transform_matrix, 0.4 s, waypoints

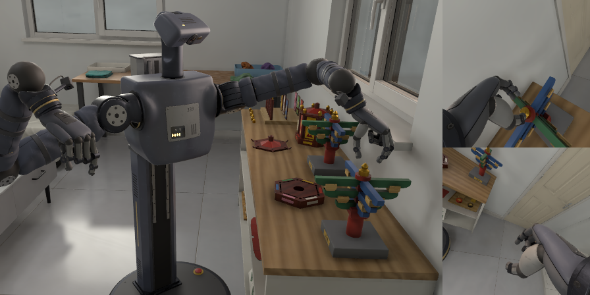R 340 -401 332, 1 0 -100, 82 57 0, 29, tips 15 16 125, 15 77 126, 7 43 74, -10 40 66, -22 39 59. L 603 319 300, 0 0 -100, -87 -49 0, 40, tips 15 -19 124, 23 -74 125, 6 -74 126, -10 -40 65, -22 -39 59. Base. Camera 1184 -626 694, -76 55 -35, 58 81 3
right matrix: -0.569 0.822 0.005 0.340 0.822 0.569 -0.004 -0.401 -0.006 0.002 -1.000 0.332; gripper: 0.029; thumb: 0.015 0.016 0.125; index: 0.015 0.077 0.126; middle: 0.007 0.043 0.074; ring: -0.010 0.040 0.066; little: -0.022 0.039 0.059
left matrix: 0.494 -0.869 0.003 0.603 -0.869 -0.494 0.001 0.319 0.000 -0.003 -1.000 0.300; gripper: 0.040; thumb: 0.015 -0.019 0.124; index: 0.023 -0.074 0.125; middle: 0.006 -0.074 0.126; ring: -0.010 -0.040 0.065; little: -0.022 -0.039 0.059
base: 0.000 0.000 0.000

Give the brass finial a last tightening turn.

right matrix: -0.569 0.823 0.005 0.341 0.823 0.569 -0.005 -0.401 -0.007 0.002 -1.000 0.332; little: -0.021 0.040 0.059
left matrix: 0.456 -0.890 0.003 0.591 -0.890 -0.456 0.001 0.326 0.000 -0.003 -1.000 0.279; ring: -0.010 -0.040 0.066; little: -0.021 -0.039 0.060
